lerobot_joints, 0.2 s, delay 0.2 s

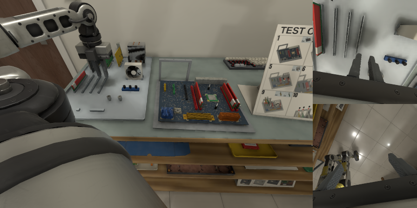R joints 150 -11 116 95 31 82 115, 334 -439 272, 0 0 -100, 0 -100 0, 110. L joints 81 107 -76 100 -86 94 38, 264 565 80, 0 0 -100, 70 -72 0, 19. Torso joints 357. Base. Head 46 45. Camera 96 59 373, 49 51 -70, 72 -69 0
{"right_j1.pos": 150.5, "right_j2.pos": -11.2, "right_j3.pos": 115.6, "right_j4.pos": 95.1, "right_j5.pos": 31.5, "right_j6.pos": 82.1, "right_j7.pos": 114.9, "right_grip.pos": 100, "left_j1.pos": 80.7, "left_j2.pos": 107.3, "left_j3.pos": -76.3, "left_j4.pos": 100.3, "left_j5.pos": -86.5, "left_j6.pos": 94.4, "left_j7.pos": 37.8, "left_grip.pos": 17, "t1.pos": 356.8, "forward.pos": 0.0, "left.pos": 0.0, "turn_left.pos": 0.0, "pan.pos": 46.3, "tilt.pos": 44.6}

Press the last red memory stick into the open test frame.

{"right_j1.pos": 150.5, "right_j2.pos": -11.2, "right_j3.pos": 115.6, "right_j4.pos": 95.2, "right_j5.pos": 31.5, "right_j6.pos": 82.1, "right_j7.pos": 114.9, "right_grip.pos": 100, "left_j1.pos": 81.5, "left_j2.pos": 111.9, "left_j3.pos": -78.4, "left_j4.pos": 86.5, "left_j5.pos": -87.1, "left_j6.pos": 94.0, "left_j7.pos": 19.3, "left_grip.pos": 17, "t1.pos": 357.1, "forward.pos": 0.0, "left.pos": -0.1, "turn_left.pos": 0.0, "pan.pos": 46.2, "tilt.pos": 44.6}
